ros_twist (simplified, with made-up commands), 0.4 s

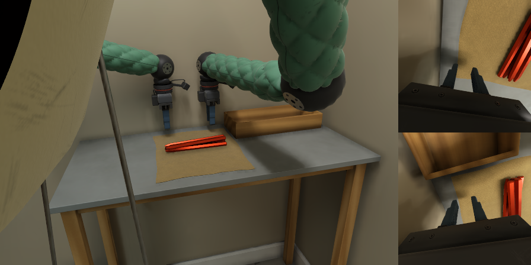R 867 -318 52, 0 0 -100, -99 -12 0, 32. L 849 -149 53, 0 0 -100, -99 -11 0, 32. Base. Camera -127 -214 400, 93 -5 -37, -8 -100 -5

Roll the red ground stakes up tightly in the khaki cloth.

right_twist: {linear: {x: 0.001, y: 0.000, z: -0.030}, angular: {x: 0.00, y: 0.00, z: 0.00}}
right_gripper: {position: 0.032}
left_twist: {linear: {x: -0.002, y: 0.001, z: -0.031}, angular: {x: 0.00, y: 0.00, z: 0.00}}
left_gripper: {position: 0.032}
cmd_vel: {linear: {x: 0.000, y: 0.000}, angular: {z: 0.000}}
